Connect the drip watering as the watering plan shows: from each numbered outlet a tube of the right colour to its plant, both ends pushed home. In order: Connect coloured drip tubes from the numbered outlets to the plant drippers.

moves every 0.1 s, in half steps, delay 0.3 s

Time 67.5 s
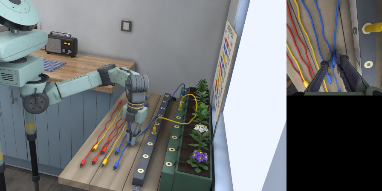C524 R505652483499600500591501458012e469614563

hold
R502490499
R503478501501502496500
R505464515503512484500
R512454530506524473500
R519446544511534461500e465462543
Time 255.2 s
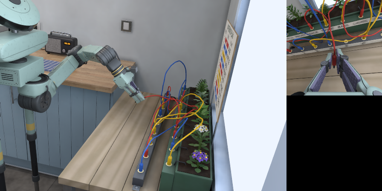C524 R512626528577564493476519405011e422610609

R558528458476502470500
R548538472486502483500
R536542486
R520534496499500498500
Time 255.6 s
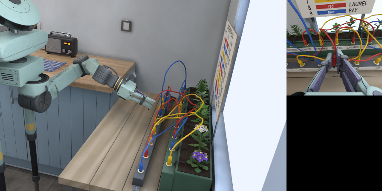C524 R524627517593532482480503402011e433627608

R508524498
R500516500
R500508500
hold
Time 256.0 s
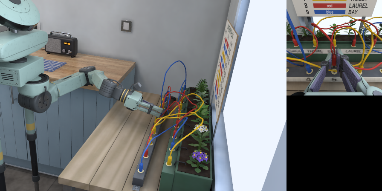C524 R531634514595526480479500402011e436635607

hold
hold
R502504499
R504510499e499500503
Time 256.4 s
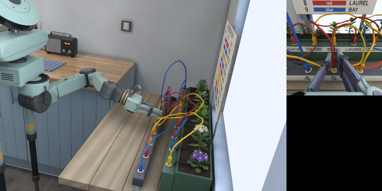C524 R531636514595526480479500402011e436636607

R504512499
R502512499
R500512500
R500514500
R496514501
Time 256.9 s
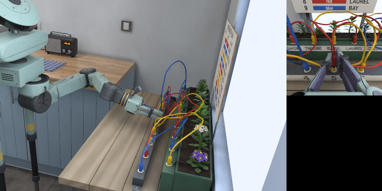C524 R532637514595526480479500402011e437636607

R492514502
R490518503
R490522503
R492524502501500502500
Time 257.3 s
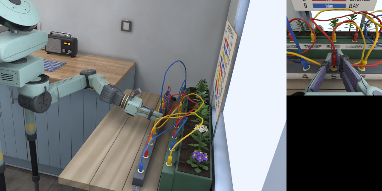C524 R531639514595525480479500402011e436639607

R497526503501500502500
R499528503501500502500
R499528503
R501524502
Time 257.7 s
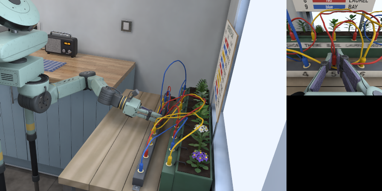C524 R530641514595522479479500402011e435642608

R501524502
R501524502502500506500
hold
R503514501
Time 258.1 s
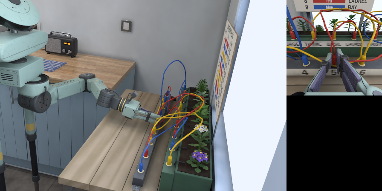C524 R529642514596520479479500402011e435645608

R503506501e503474497
R501504502
hold
hold
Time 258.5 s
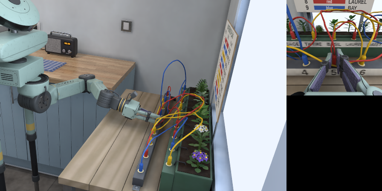C524 R529642514596520479479500402011e434644608

R501504502501498502518
hold
R500506500
hold
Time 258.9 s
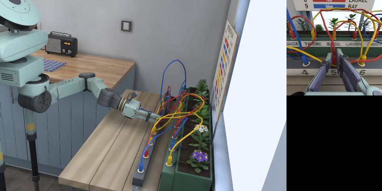C524 R529642514595521479479500402012e435643608

hold
hold
R492502501501502504500
R478498503
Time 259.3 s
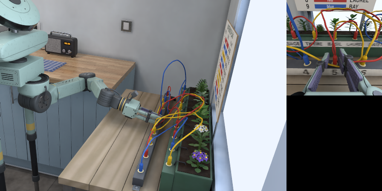C524 R530642514596521480480500402028e435643608

R461486508502500506500
R447470511503500510500
R449456512504500513500e469436514
R459448509503500516500e473422507
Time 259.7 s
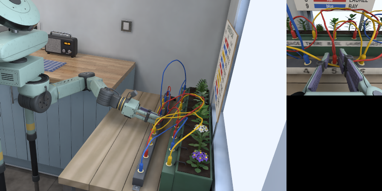C524 R526642515595523479479500402029e432641610

R466446507503500516500e475424502
R469446508503500516500
R471452507503500516500
R472462505503500516500
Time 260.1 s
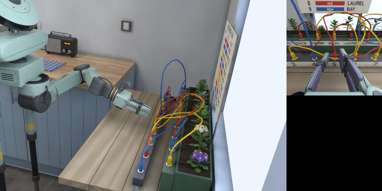C524 R516632517592533480479500402029e426627612

R474474504504500513500
R480490504503500510500
R489498504502500506500
hold
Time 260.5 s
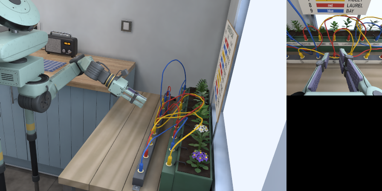C524 R510622518588544481479500402029e422617611

hold
R500502500
hold
hold
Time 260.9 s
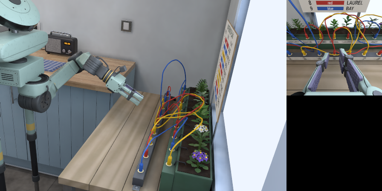C524 R507622519586547482479501402029e421616611

hold
hold
hold
hold
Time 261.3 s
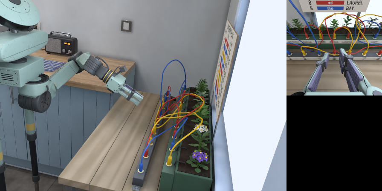C524 R507622519586547482479500402029e421616611

hold
hold
hold
hold
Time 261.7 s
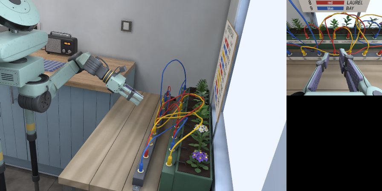C524 R507622519586547482479500402029e421616611

done
